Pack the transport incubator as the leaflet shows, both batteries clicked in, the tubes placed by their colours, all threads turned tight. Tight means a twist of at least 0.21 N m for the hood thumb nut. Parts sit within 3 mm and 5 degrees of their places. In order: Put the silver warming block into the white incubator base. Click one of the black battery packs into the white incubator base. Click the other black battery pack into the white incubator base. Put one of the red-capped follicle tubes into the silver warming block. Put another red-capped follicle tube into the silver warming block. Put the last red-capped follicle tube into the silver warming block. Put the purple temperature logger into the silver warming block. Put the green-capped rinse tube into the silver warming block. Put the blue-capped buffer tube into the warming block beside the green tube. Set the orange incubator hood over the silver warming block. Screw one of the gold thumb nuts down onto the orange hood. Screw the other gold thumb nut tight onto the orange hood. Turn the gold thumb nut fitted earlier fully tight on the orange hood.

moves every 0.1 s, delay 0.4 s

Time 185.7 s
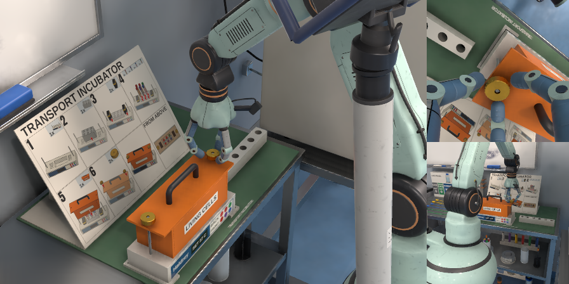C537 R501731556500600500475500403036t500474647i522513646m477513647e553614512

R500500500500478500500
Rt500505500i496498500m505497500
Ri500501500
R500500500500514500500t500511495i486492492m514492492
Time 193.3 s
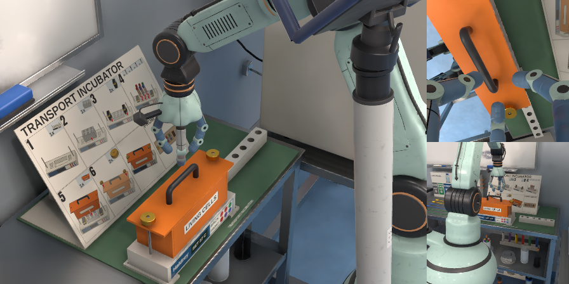C537 R483716536500600499484501599039t500472647i524514647m476514647e553611504

R484510462500456500500
R487513465500458500500
R491515474500466501500
R494516483500476501500
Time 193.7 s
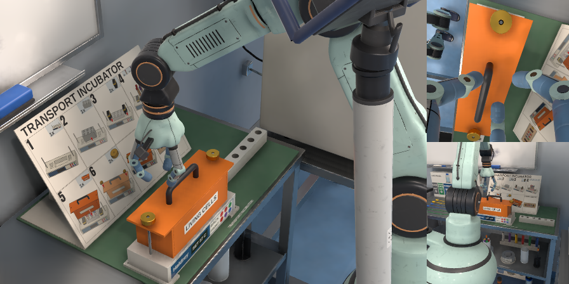C537 R474718519500600500427500568039t500472647i524514647m476514647e548612501

R497510492500487500500
hold
hold
R501500500
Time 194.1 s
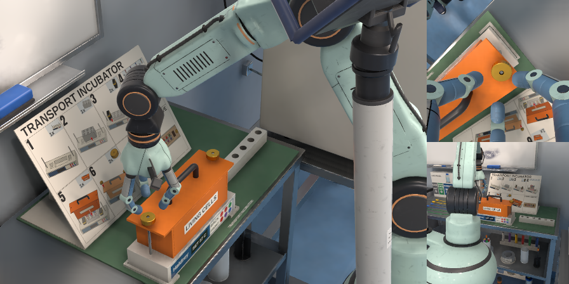C537 R469723506500600500402500518039t500472647i524514647m476514647e543614497

R501501500
R500505500
R500508500
R501510500
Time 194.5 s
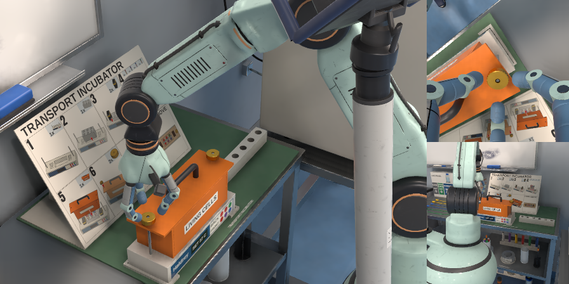C537 R469725505500600500401500511039t500472647i524514647m476514647e541615497

R500510500t500502500i499500500m502499500
R500509500t500505498i495497498m506497498
R500508500t500501500i499500500m501500500
Rm500500501
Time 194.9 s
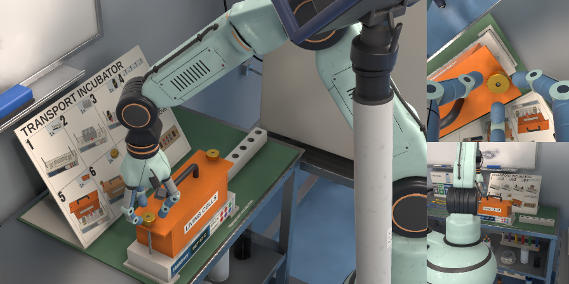C537 R469728505500600500401500511039t500472647i524514647m476514647e541616497

Ri501501501m499501501
hold
R500500500
R500500500500499500500
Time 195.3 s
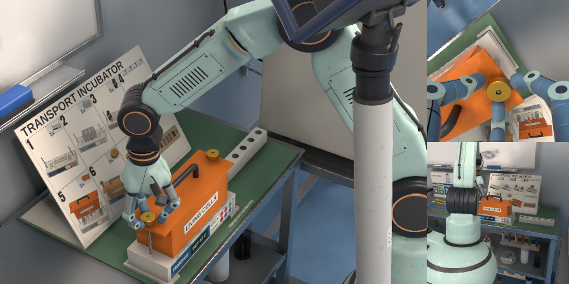C537 R469731505500600500401500512034t500475646i521513646m479513646e539617497

R500500500500492500500
R500500500500487500500t500506500i496497500m505497500
R500500500500490500500
R500500500500497500500t500506500i496497500m505497500
Rt500506500i495497500m505497500
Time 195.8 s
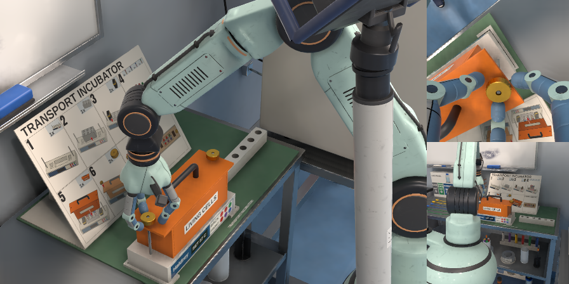C537 R469731505500600500400500509036t500474647i522513647m478513647e539617497

R500500500500504500500t500501500m501499500
R500500500500518500500t500507497i492496497m509495496
R500501500500532500500t500517491i480489488m521487487
R500501500500540500500t500518490i478489486m522485485
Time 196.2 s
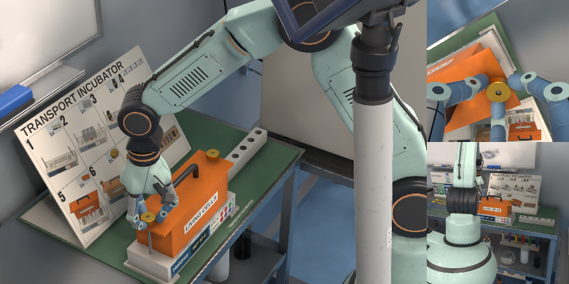C537 R469731505500600500400500498025t500480647i518510647m482511648e539617497

R500500500500542500500t500513493i482493490m517487489
R500499500500542500500t500512494i482494491m516487490
R500499500500542501500t500513494i481494490m517486489
R500499500500542501500t500514493i479494489
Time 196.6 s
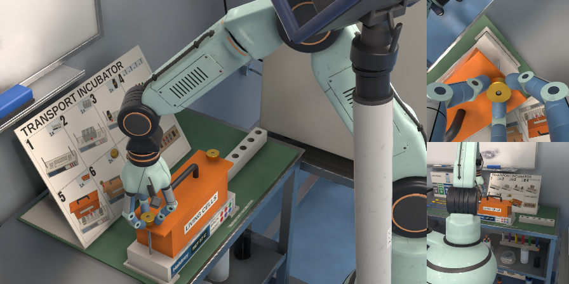C537 R469732505500600500405500531021t500482646i518508646m484511647e539617497

R500499501499539500500m518485488
R500499501499525500500
R501499500500509500500t500515492i477494488m518484487
Rt500518491i475493486m521483485
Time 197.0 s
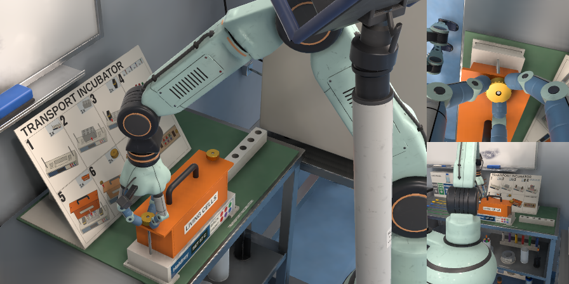C537 R469732505500600501441499581021t500482646i518507646m485511647e538617497

Rt500520490i472492483m523481483
R500499501500503500500t500521489i470491482m525480481
R500499501500521500500m524480481
R501499501500537500500i471492482
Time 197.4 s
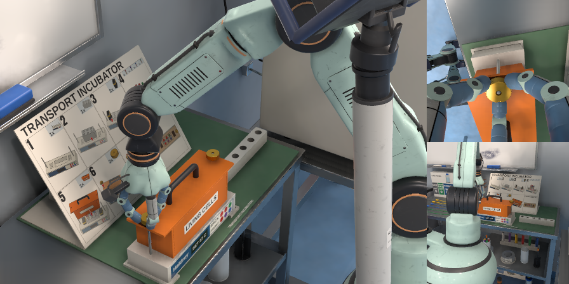C537 R469732505500600500469500595021t500482646i518507646m485511646e538617497

R501499501500528500500
R501499500500511500500t500520489i470493482m523479482
hold
Ri468494482m523478482
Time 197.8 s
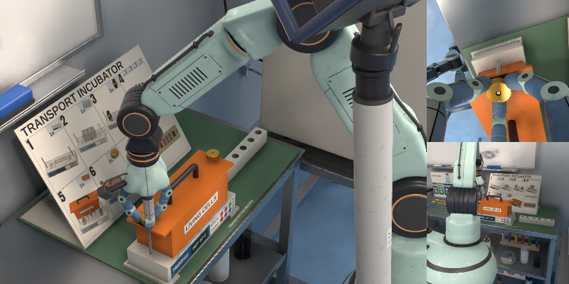C537 R469732505500600500489500599020t500482646i518507646m485511646e538617497

R501499501500504500500
R501499501500521500500t500521489i468495482m522477482
R501499500500535500500
R501499500500527500500i467496481
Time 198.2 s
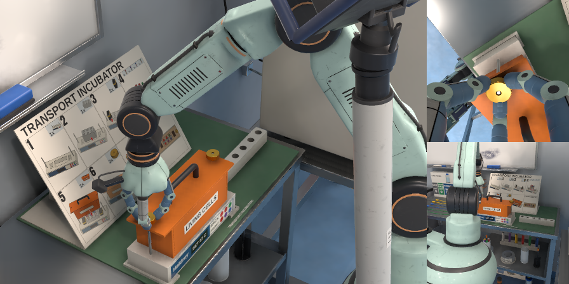C537 R469732505500600500506500600020t500482646i518506646m486511646e538617497

R501499501500511500500
Rt501520489i467498481m521475481
hold
R501499501500503500500i467499482m520474482
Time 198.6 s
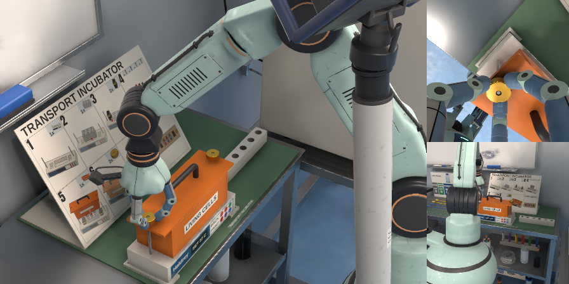C537 R469732505500600500537500593020t500483646i518506646m486512646e538617497

R501499500500510500500
R501499500500516500500t501520489i466499481m520473481
R501499501500512500500
R501499501500506500500t501520489i466500481m520472481
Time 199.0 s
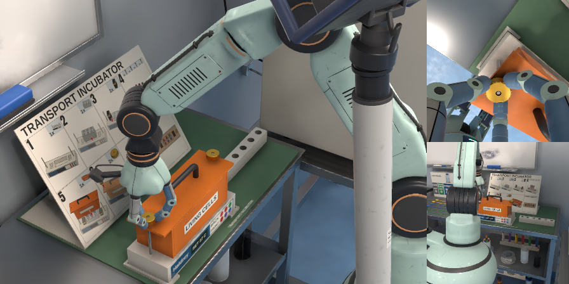C537 R468732505500600500541500591020t500483646i518506646m486512646e538617497

hold
Rt501520489i465502481
R501499500500503500500
R501499500500510500500t501520489m519471480
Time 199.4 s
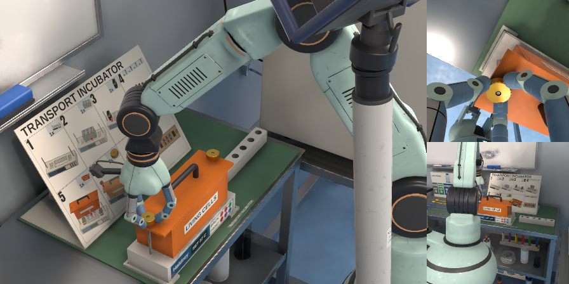C537 R468732505500600500554500584020t500483646i518505646m486512646e538617497

R502499500500516500500
R502499500500513500500t501520489m519470480
Rt501520489
Rt501520489m519469480
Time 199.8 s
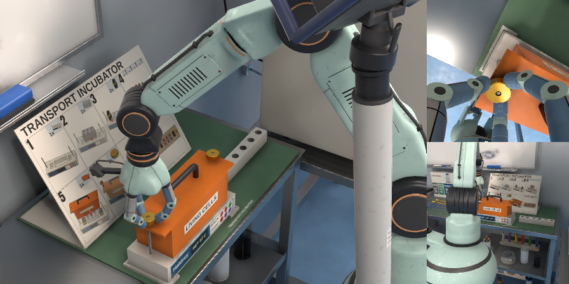C537 R468732505500600500559500581020t500483646i518506646m486512646e538617497

Rt501521489i465502481m518469480
Rt501516492i472500486m517476485
Rt500506498i491499497m506493497
Rt500499500i501501500m499500500
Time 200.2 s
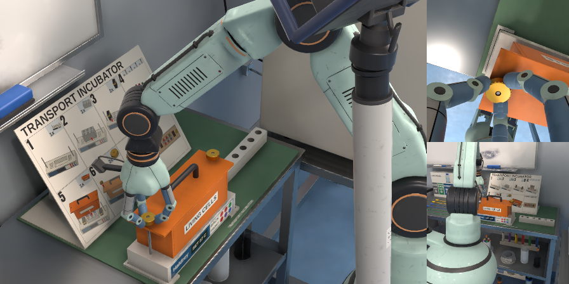C537 R468732505500600500567500575021t500482646i518505646m486512646e538617497

R501499500t500497500i502503500m497501500
Rt500495500i503504500m494501500
Rt500493500i504507500m491501500
Ri503508500
Ri501505500m496500500
Rm499499500
hold
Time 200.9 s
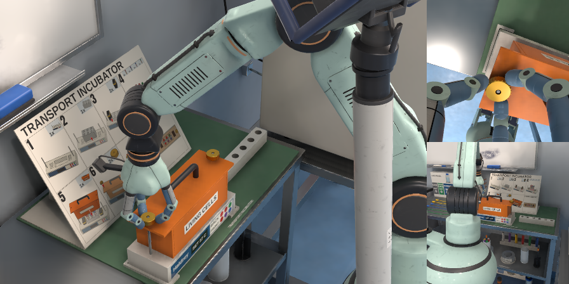C537 R469731505500600500567500574028t500479646i522506646m483514646e539617497

hold
R500487500
R502473500501499503500
R509465501505495510500
R516461502508492517500t500494500i504503500m494503500
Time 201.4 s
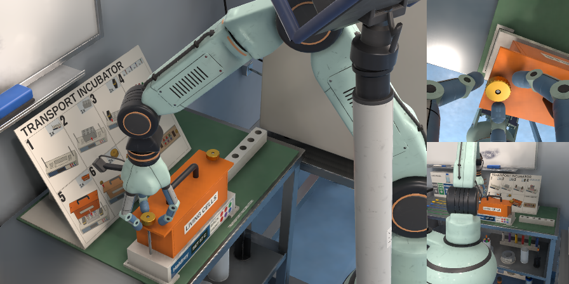C537 R469731505500600500568500574038t500473647i524513646m477514646e539617497

R520459502510490521500
R521460502510490522500
R520465502509491520500m498501500
R518469502508492518500
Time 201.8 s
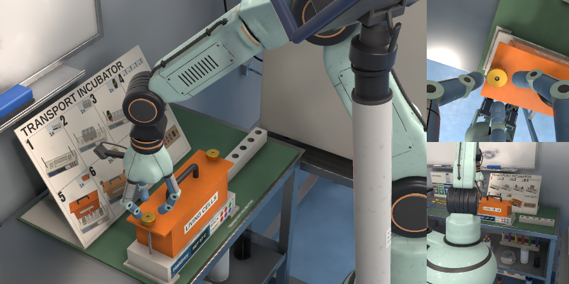C537 R470722505493600503565502576038t500473647i524513646m477514646e547612496

R514474502506493514500
R511481501505495511500
R506490501
hold
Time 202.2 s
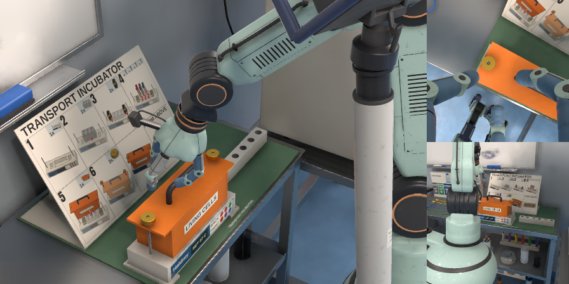C537 R478704507461591514552509585049t500467647i528516646m471517646e577603492

R499500500500500500500
R499500500
hold
hold
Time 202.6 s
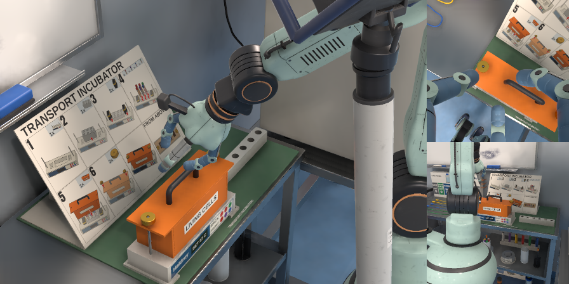C537 R483695507445582517543511590049t500467647i528516646m471517646e593602489

hold
hold
hold
hold
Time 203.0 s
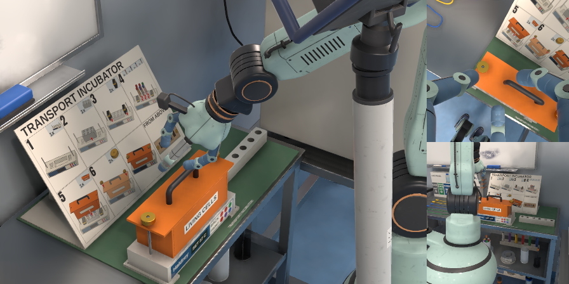C537 R482695507445582517543511590049t500467647i528516646m471517646e593602489

hold
hold
hold
hold
